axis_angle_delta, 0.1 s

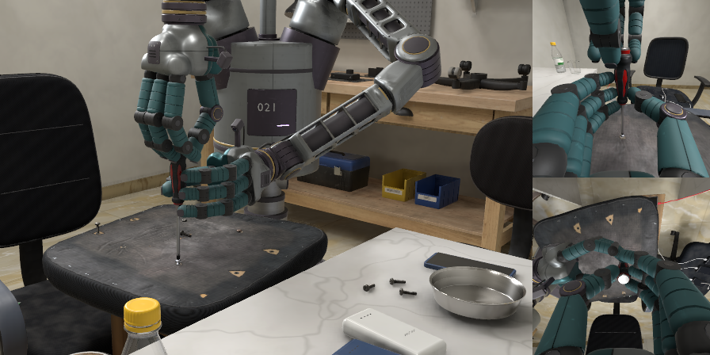R 841 -231 210, 0 -1 -100, 68 -74 1, 19, tips 0 -19 231, 37 8 232, 0 28 234, -37 21 234. L 828 -239 117, 75 -67 -1, -67 -75 0, 18, tips 0 27 232, 37 -26 234, 0 -20 235, -37 -14 234. Camera 2074 -177 461, -97 8 -25, 8 100 1

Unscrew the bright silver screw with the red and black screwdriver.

right position: -0.6 0.1 -0.3; rotation: 0.03 0.00 1.00 27.5; gripper: 0.4; thumb: 0.0 1.0 -0.4; index: 0.0 0.0 0.0; middle: 0.0 -0.7 -0.2; ring: 0.0 -0.6 -0.2
left position: -0.1 0.0 0.0; rotation: 0.34 0.09 -0.94 0.2; gripper: 0.3; thumb: 0.0 -0.6 -0.2; index: 0.0 0.2 -0.1; middle: 0.0 0.3 -0.1; ring: 0.0 0.1 -0.1
